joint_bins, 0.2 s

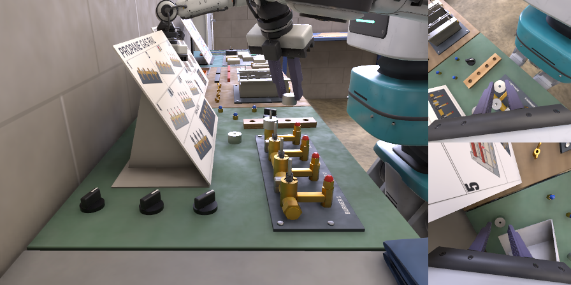R joints 105 26 -125 48 -56 74 134, 635 -273 55, 6 10 -99, -87 50 0, 47. L joints 100 29 -89 116 118 -69 138, 292 -23 126, -26 -39 -88, -81 58 -2, 31. Torso joints 294. Base. Camera 431 757 316, 5 -93 -37, -100 -4 -3

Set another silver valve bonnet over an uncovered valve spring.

128 128 128 128 128 128 128 93 126 159 131 130 137 110 99 0 128 128 128 128
